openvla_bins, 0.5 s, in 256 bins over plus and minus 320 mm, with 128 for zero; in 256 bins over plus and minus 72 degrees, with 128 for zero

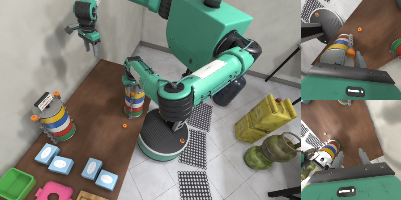R -320 -266 838, -14 62 77, -80 -52 28, 50. L -108 -48 907, -13 61 78, -94 18 -30, 33. Base. Camera 1747, 13 -61 -78

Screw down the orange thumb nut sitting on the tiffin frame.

128 128 128 128 128 128 117 128 128 128 141 65 48 76 128 128 128
